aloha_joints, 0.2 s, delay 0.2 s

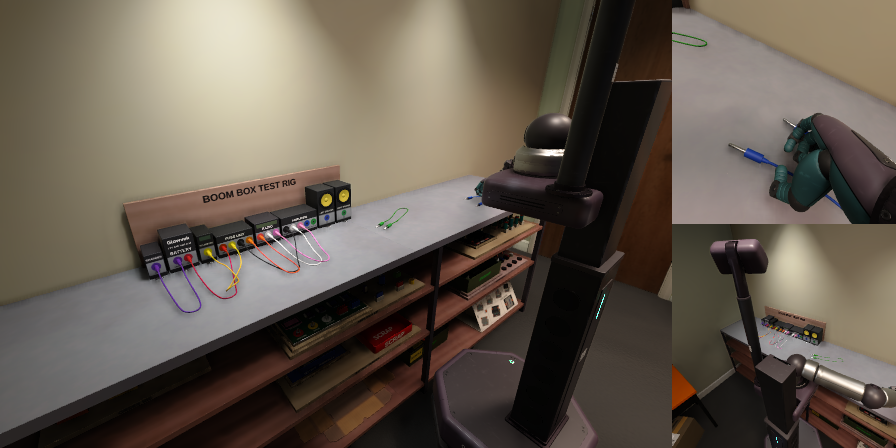R joints 81 96 58 41 -22 61 -65, 453 -462 27, -4 34 -94, 99 12 0, 10, tips 18 29 107, 17 65 108, 6 43 74, -10 40 66, -22 40 59. Torso joints 805. Base. Camera -300 990 515, 75 -54 -38, -59 -81 -3
[1.408, 1.668, 1.008, 0.721, -0.384, 1.066, -1.129, 0.10, 0.018, 0.029, 0.107, 0.017, 0.065, 0.108, 0.006, 0.043, 0.074, -0.010, 0.040, 0.066, -0.022, 0.040, 0.059, 0.805, 0.000, 0.000, 0.000]

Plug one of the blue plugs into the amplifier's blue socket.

[1.464, 1.653, 0.989, 0.882, -0.391, 0.950, -1.106, 0.10, 0.018, 0.029, 0.106, 0.017, 0.065, 0.108, 0.006, 0.043, 0.074, -0.010, 0.040, 0.066, -0.021, 0.040, 0.059, 0.805, 0.000, 0.000, 0.000]
